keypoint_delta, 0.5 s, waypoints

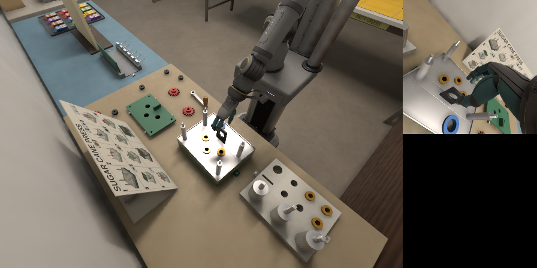R 79 550 399, -2 100 -2, -77 -3 -64, 46, tips 12 10 105, 18 68 106, 4 68 105. Base. Camera 718, 0 83 55, 100 1 0

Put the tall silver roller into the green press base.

R561472391544497504517497446t500485500i500515500m500515500 B500500500
